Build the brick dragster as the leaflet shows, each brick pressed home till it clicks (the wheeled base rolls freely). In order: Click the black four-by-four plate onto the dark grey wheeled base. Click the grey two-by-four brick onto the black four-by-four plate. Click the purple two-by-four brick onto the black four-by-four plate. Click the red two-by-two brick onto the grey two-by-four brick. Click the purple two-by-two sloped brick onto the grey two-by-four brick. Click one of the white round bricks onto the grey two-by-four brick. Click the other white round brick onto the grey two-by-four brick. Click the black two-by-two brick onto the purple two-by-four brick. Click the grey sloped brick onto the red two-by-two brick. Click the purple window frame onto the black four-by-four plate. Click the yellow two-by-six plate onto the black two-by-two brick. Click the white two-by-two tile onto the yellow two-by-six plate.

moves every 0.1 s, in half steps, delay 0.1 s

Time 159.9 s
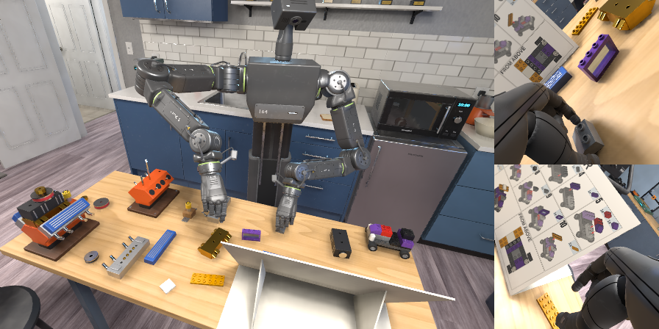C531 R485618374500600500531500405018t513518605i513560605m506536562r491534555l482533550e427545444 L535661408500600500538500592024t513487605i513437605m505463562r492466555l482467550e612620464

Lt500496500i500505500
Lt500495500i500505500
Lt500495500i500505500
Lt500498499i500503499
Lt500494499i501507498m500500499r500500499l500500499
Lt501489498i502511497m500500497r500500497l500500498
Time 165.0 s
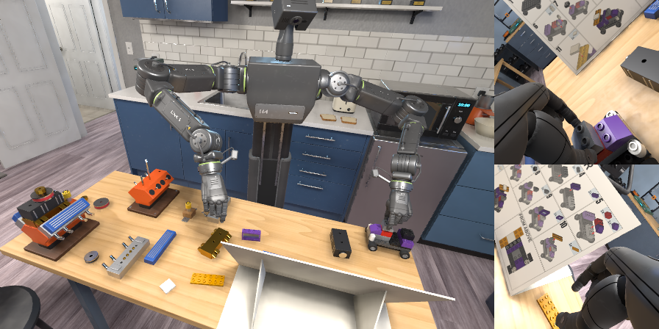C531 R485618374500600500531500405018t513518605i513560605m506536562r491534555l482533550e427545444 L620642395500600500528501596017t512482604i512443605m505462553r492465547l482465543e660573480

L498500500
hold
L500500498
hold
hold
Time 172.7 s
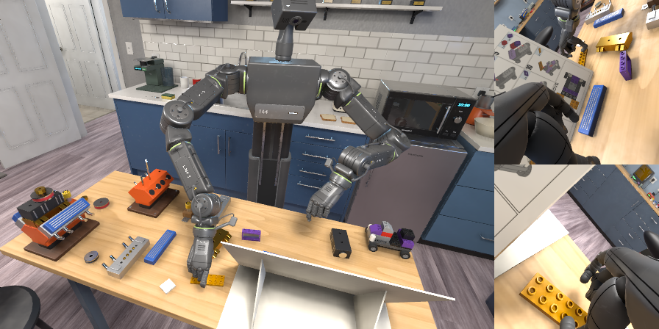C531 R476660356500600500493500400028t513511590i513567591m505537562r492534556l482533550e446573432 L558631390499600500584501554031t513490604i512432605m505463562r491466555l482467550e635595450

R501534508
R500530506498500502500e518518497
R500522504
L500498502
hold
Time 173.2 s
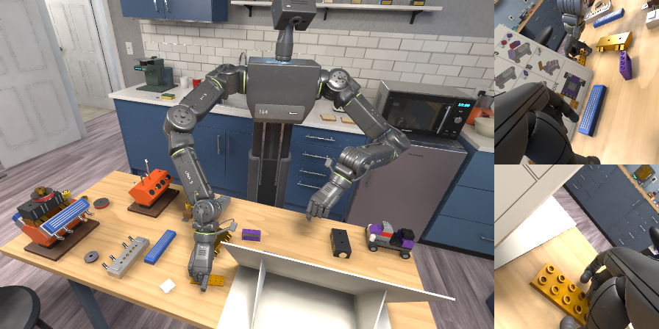C531 R476666356499600500493500400028t513511590i513567591m505537562r492534556l482533550e448576432 L558631390499600500584501554031t513490604i512432605m505463562r491466555l482467550e634595450

hold
hold
Rt500502500i500497500
Rt500505500i500495500
hold
Rt501504500i501495500
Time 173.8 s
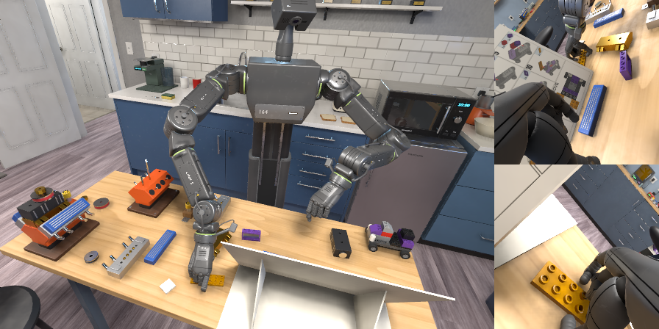C531 R476666356499600500493500400023t513515590i513564591m505537562r492534556l482533550e448576432 L558631390499600500584501554031t513490604i512432605m505463562r491466555l482467550e635595450

Ri501495500
hold
Rt500501500i500496501
Rt500502500i500496501
Rt500504500i500495500
R498500504t500501500i500499499
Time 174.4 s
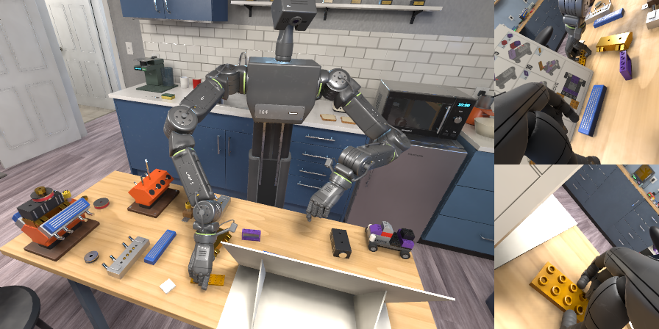C531 R476666356499600500493500400017t514518591i514558592m505537562r492534556l482533550e448576432 L558631390499600500584501554031t513490604i512432605m505463562r491466555l482467550e635595450

R498502504t500503499i501497498m500500499r500500499l501500499
Rt500504499i501496498m500500497r500500497l501500498
Rt500504499i501494499
Rt500504499i501494498m500500497l500500498
Rt500505499i501493498m500500497r500500498l500500498
Rt500506498i501492497r500500498
hold
Rm500500497r500500498l501501498
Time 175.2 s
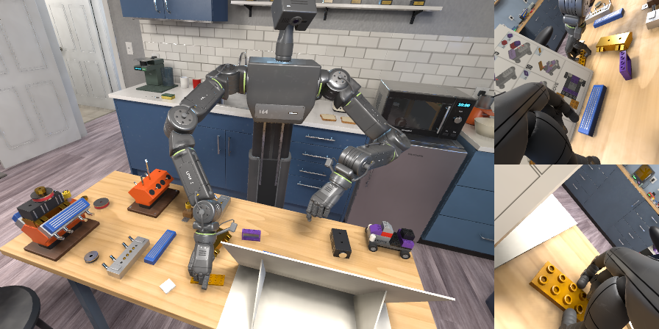C531 R476666356499600500493500400016t514519591i514558592m505537557r492534551l482533547e448576432 L558631390499600500584501554031t513490604i512432605m505463562r491466555l482467550e634595450

hold
hold
R500492502m500500498r500500498l500500498 L478506504500508500500t500505500i500494500
R500482502500498500500 L454516507500518500500t500511500i500489500
R500458502500496500500 L421528512500530500500t500515500i500485500
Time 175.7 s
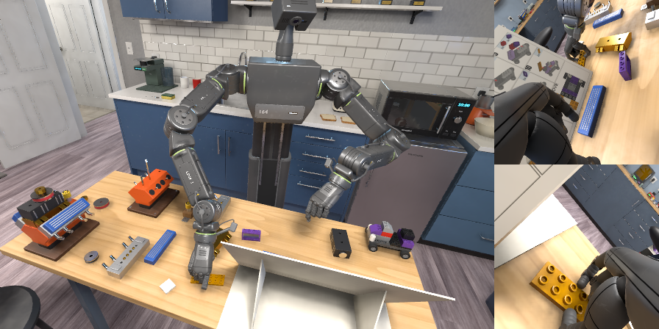C531 R476665356499600500493500400016t514519591i514558592m506537554r492534549l482534544e448576432 L556632390499600500586501552037t513494604i512426606m505463562r491466555l482467550e633596449

R498434502500492500500m500501499r500501499l500501499 L393538516500540500500
R498402502500484500500 L369546520500550500500
R498378504500478500500e458414505 L353552523500556498500
R500356502500472498500e457396511 L345554524500558500500
R500344504502468500500t500507497r499501499 L347554524498558500500
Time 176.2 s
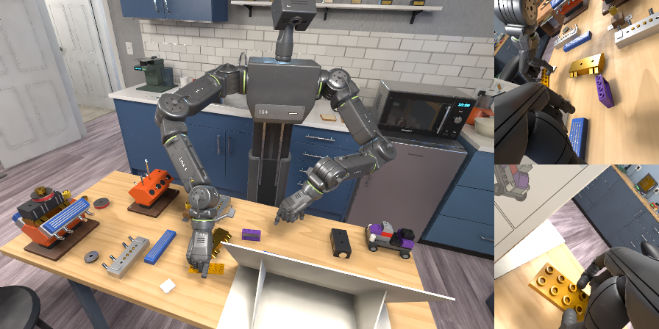C531 R476647356499600499503499400017t514518591i514558592m505538553r492535548l482534543e440563433 L532641393500600501597500522054t513506604i512416605m505463562r491466555l482467550e614601440

R500338504502466500500 L363550522498552500500
R502336504502466500500 L385544519498544500500
R502334504500466498500 L417536514498532502500
R504332504500466498500 L445528512498522502500
R505332508500466500500e478434530 L471518508
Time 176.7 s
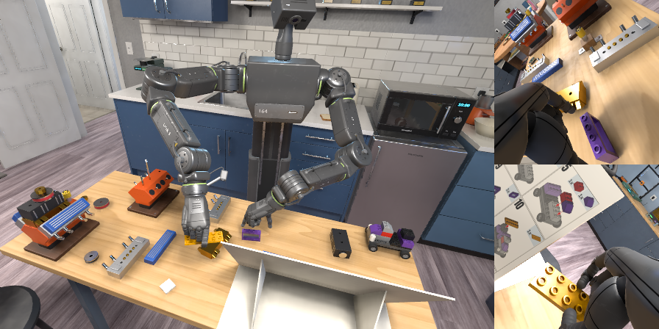C531 R476617356500600499525500403017t514519591i514558592m505538553r491535547l482535543e433546439 L510649396500600500600500494054t513506604i512416605m505463562r491466555l482467550e594602435

R509334517502466500500e482442527 L486508505
R521344537502464500500e479444536 L496502502500502500500
R531366562502464500500
R541426587500464500500
R546494599500466500500
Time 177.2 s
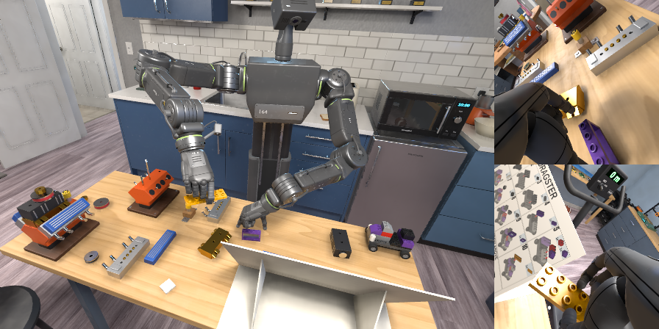C531 R479590363500600500546500411017t514519591i514558592m505538553r491535547l482535543e427536446 L508651396500600500600500492054t513506604i512416605m505463562r491466555l482467550e591602435

R539564585502466500500
R529610562502466500500e486544503
R519630537502468498500
R511628519502472498500
R507608512500480500500
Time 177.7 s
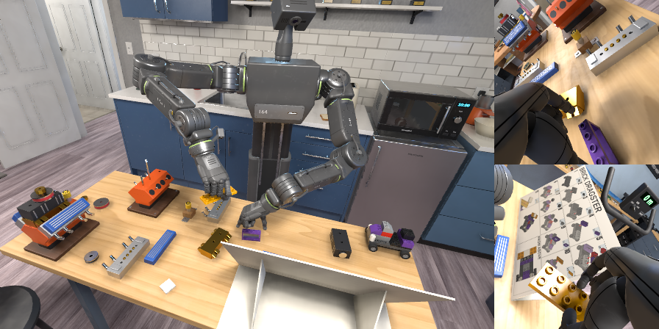C531 R484607374500600500564500423017t514519591i514558592m505538553r491535547l482535543e424543448 L508651396500600500600500492054t513506604i512416605m505463562r491466555l482467550e591603435

R503584508500486500500 L502498504
R502552506
hold
hold
hold
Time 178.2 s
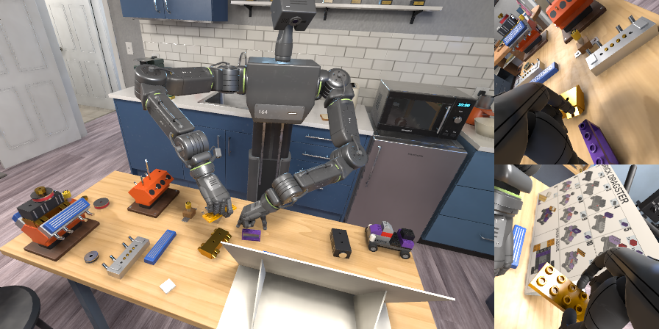C531 R485618375500600500569500427017t514519591i514558592m505538553r491535547l482535543e425549446 L508651396500600500600500492054t513506604i512416605m505463562r491466555l482467550e592603435

hold
hold
hold
hold
R504498504 L504498502
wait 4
L502510502t500493500i500504500
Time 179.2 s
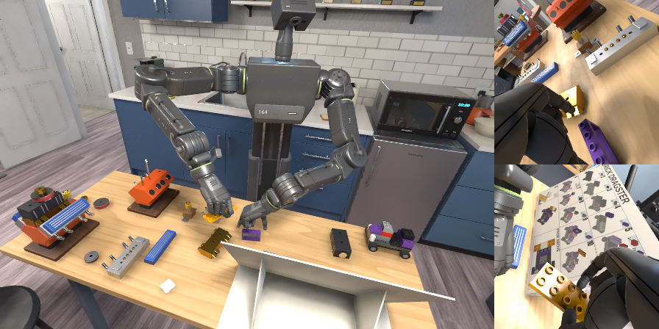C531 R485618375500600500569500427017t514519591i514558592m505538553r491535547l482535543e425549446 L509651396500600500600500492054t513506604i512416605m505463562r491466555l482467550e592603435

L504522500
L504532500t500494500
L504536500t500494500i500504500
L502532502t500494500i500504500
L502524504498502500500t500494500i500505500
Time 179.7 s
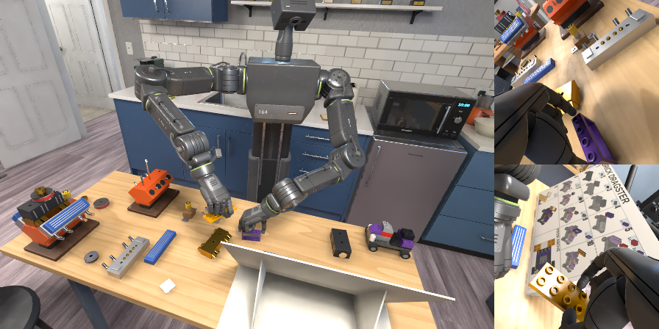C531 R485618375500600500569500427017t514519591i514558592m505538553r491535547l482535543e425549446 L509656396500600500600500492042t513497604i512422606m505463562r491466555l482467550e590604436

L502514504t500499500i500499500
Lt500495501i500504501
L502502502t501490500i501509501m500500498r500500498l501500498
Lt501487500i501513501m500500497
Lr500500497
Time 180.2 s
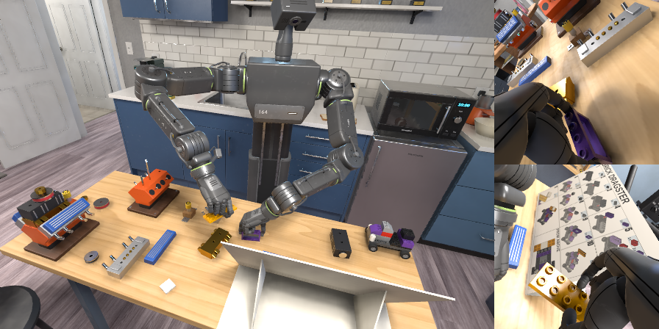C531 R485618375500600500569500427017t514519591i514558592m505538553r491535547l482535543e425549446 L509658396500600500600500491039t513495605i513423606m505463560r491466554l482467549e590605436

Lm500500497l501500498
Lr500500498
Lm500500497r500500498l500500498
Lr500500498l500500498
hold
L502496502m500500498r500499498l500500498
L504484504500498500500
L508468505500494500500
